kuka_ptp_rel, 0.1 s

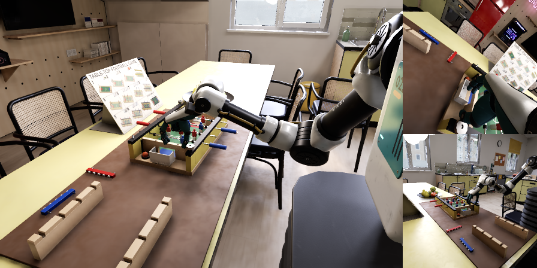R joints 16 32 102 26 -74 12, 523 -395 872, 5 0 -100, 99 -9 5, 50, tips 18 17 124, 24 82 125, 6 82 125, -10 40 66, -21 39 59. Torso joints 335. Base. Camera 206 313 1286, 27 -85 -45, -95 -31 0

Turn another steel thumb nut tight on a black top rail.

PTP_REL {A1 -0.60, A2 1.00, A3 0.23, A4 0.78, A5 0.48, A6 0.36}
GRIP(52.3)
SET_thumb({thumb_x -2.1, thumb_y -2.3, thumb_z -0.3})
